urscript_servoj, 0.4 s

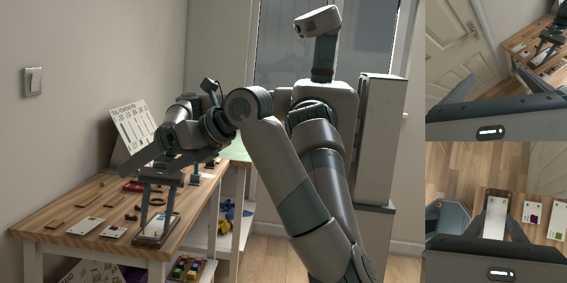R joints 84 5 -98 103 -101 62 9, 483 182 814, 0 35 -94, 100 1 0, 59. L joints -22 58 75 132 -83 91 -11, 391 522 1087, 76 -26 -59, -43 -89 -15, 128. Torso joints 642. Base. Camera 113 1365 1349, 18 -96 -22, -98 -19 7
servoj([1.4601, 0.0923, -1.7171, 1.7902, -1.7713, 1.0828, 0.1565]) # right
rq_move(137) # right
servoj([-0.3854, 1.0048, 1.3015, 2.3116, -1.4443, 1.5930, -0.1937]) # left
rq_move(0) # left
set_torso([0.642])
set_base([0.000, 0.000, 0.0000])

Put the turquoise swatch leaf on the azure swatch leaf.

servoj([1.4601, 0.0925, -1.7194, 1.7954, -1.7827, 1.0811, 0.1637]) # right
rq_move(115) # right
set_base([0.000, 0.000, 0.0003])
